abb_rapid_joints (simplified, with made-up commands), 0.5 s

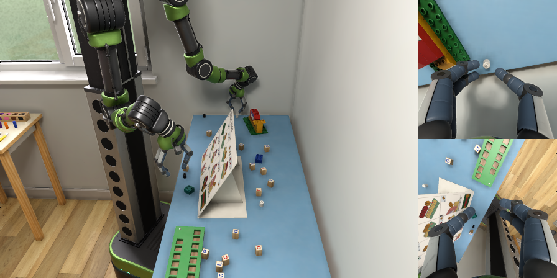R joints 34 -12 132 43 -109 114, 355 -321 1037, 1 0 -100, -64 -77 -1, 43, tips 0 -31 145, 12 30 147, -12 30 147. L joints 60 11 65 -33 -99 -56, 229 596 795, 0 0 -100, -100 -5 0, 27, tips 0 22 144, 12 -22 146, -12 -22 146. Torso joints 752. Base. Camera 843 -1070 1693, -37 77 -53, 91 42 -3
T_ROB_R: MoveAbsJ [34.5,-11.6,132.1,43.1,-109.4,114.3], v10, fine, tool0;
T_ROB_R: g_MoveTo 43.4;
T_ROB_R: Set_thumb [0.0,-30.9,145.5];
T_ROB_R: Set_index [11.5,29.6,146.8];
T_ROB_R: Set_middle [-11.5,29.6,146.8];
T_ROB_L: MoveAbsJ [60.0,11.5,65.3,-33.2,-99.2,-56.0], v10, fine, tool0;
T_ROB_L: g_MoveTo 27.3;
T_ROB_L: Set_thumb [0.0,22.4,144.1];
T_ROB_L: Set_index [11.5,-21.9,145.5];
T_ROB_L: Set_middle [-11.5,-22.1,145.7];
Set_torso [752.1];
Set_base [0.0,0.0,0.0];

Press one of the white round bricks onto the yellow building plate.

T_ROB_R: g_MoveTo 44.3;
T_ROB_R: Set_thumb [0.0,-31.1,145.5];
T_ROB_R: Set_index [11.5,30.5,147.0];
T_ROB_R: Set_middle [-11.5,30.5,147.0];
T_ROB_L: MoveAbsJ [60.1,12.6,61.6,-33.1,-96.9,-54.8], v30, fine, tool0;
T_ROB_L: g_MoveTo 27.7;
T_ROB_L: Set_thumb [0.0,23.4,145.5];
T_ROB_L: Set_index [11.5,-21.7,146.3];
T_ROB_L: Set_middle [-11.5,-21.7,146.4];
Set_base [0.0,0.1,0.0];
